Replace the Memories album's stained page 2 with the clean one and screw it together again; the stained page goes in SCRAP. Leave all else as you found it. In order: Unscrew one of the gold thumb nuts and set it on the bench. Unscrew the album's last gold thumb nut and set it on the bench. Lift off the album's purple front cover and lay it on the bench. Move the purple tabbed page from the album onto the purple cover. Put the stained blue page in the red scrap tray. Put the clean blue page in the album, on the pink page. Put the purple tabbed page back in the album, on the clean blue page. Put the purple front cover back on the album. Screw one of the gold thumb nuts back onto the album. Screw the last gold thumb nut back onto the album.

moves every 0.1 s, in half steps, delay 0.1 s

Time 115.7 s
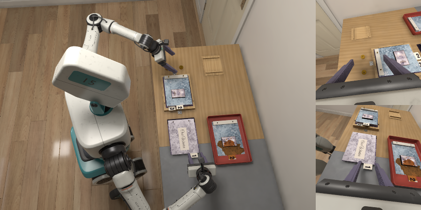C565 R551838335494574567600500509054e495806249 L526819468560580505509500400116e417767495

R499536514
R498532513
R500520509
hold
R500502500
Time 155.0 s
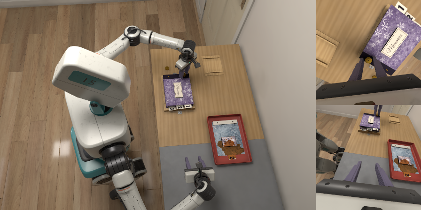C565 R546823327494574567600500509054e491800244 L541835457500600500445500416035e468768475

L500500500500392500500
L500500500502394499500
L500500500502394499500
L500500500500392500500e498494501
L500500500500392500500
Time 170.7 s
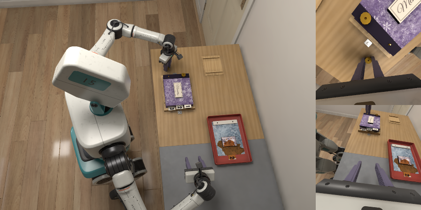C565 R546823327494574567600500509054e491800244 L516847477500600500463500407025e443771490

L500454500500454500500
L500430496500468500500
L501418488500470500500
L499426469500470500500
L498442442500470500500
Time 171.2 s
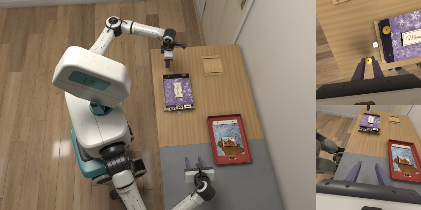C565 R546823327494574567600500509054e491800244 L516831475500600500505500400025e443766490

L500466423500470500500
L500488419498470501500
L501498434498468501500
L501500454500470500500
L498500476500482500500
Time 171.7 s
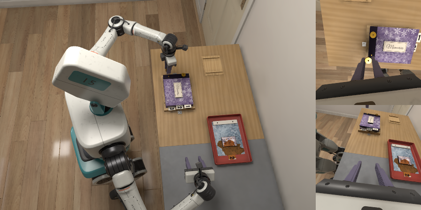C565 R546823327494574567600500509054e491800244 L516825456500600500534500406025e449764488

hold
L500502500498500501500
Le502496499
hold
hold
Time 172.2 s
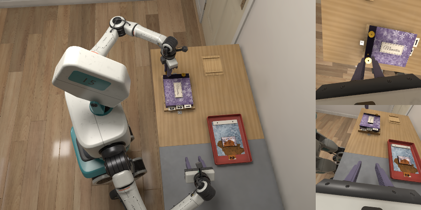C565 R546823327494574567600500509054e491800244 L516825454500600500539500408025e449764487

L506520503
L513538507
L512538505
L508528502
L503522501
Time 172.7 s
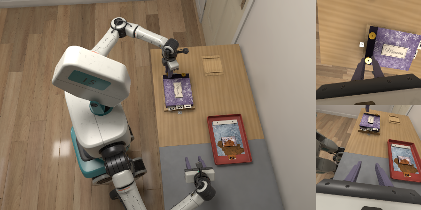C565 R546823327494574567600500509054e491800244 L518832455500600500539500408025e450767487

L500518500
L500510500
L500504500
hold
hold
L500502500500542500500
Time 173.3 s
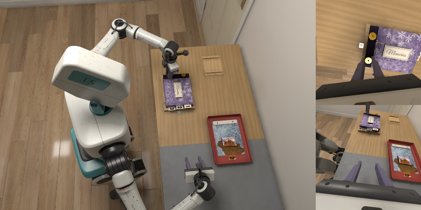C565 R546823327494574567600500509054e491800244 L518835455500600500539500408025e450768487

L500502500500584500500
L500504500500598500500
L500504500500600500500e496496502
L500502500500600500500
L500502500500600500500
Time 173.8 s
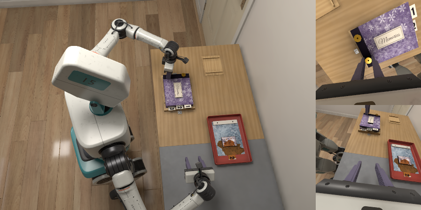C565 R546823327494574567600500509054e491800244 L518835455500600500462500408025e450767487

L500504500500600500500
L500504500500600500500
L500502500500600500500
L500502500500598500500
L500504500500598500500
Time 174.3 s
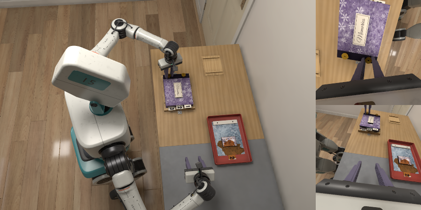C565 R546823327494574567600500509054e491800244 L518835455500600500402500478025e450768487

Re502500499 L500504500500600500500e500494500
L500502500500600500500
L500502500500598500500
L500504500500598500500
L501504502500600500500
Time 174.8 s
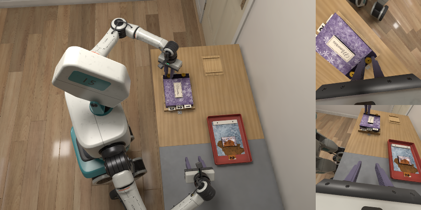C565 R546823327494574567600500509054e491800244 L518835455500600500425500566025e450767487

L501502502500600500500
L502502499500600500500
L502504499500600500500
L502504499500592500500e498496501
L502502499500556500500
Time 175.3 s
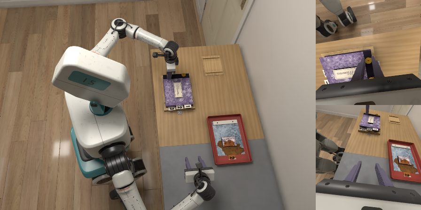C565 R546823327494574567600500509054e491800244 L518835455500600500510500599025e450767487

hold
hold
L502502499500500500500
hold
L502504499500500500510
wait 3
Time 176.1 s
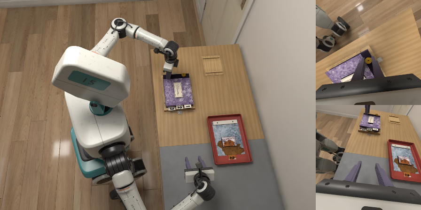C565 R546823327494574567600500509054e491800244 L518835455500600500527500596025e450767487

hold
hold
L500498500500492500500
L500498500500454500500
L500498500500414500500
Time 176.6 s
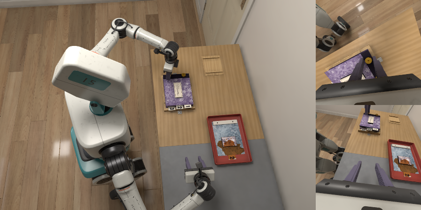C565 R546823327494574567600500509054e491800244 L518835455500600500520500598035e451767487

L498500501500396500500
L500500500500392500500
L500500500500392500500
L500500500500394500500e498496501
L500500500500394500500
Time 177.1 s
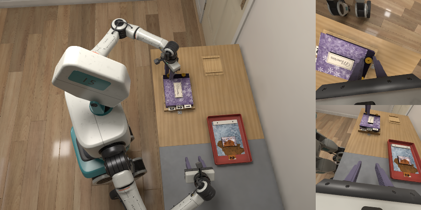C565 R546823327494574567600500509054e491800244 L518835455500600500429500570035e450767487

L500500500500392500500
L500500500500392500500
L500500500500394500500
L500500500500394500500e496498502
L500500500500392500500
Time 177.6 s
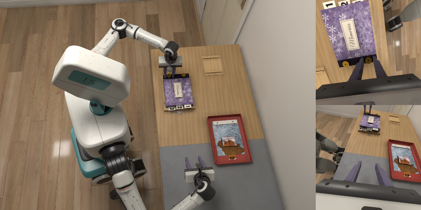C565 R546823327494574567600500509054e491800244 L518835455500600500403500475035e450767487

L500500500500392500500
L500500500500392500500
L500500500500394500500
L500500500500394500500e496498502
L500500500500392500500
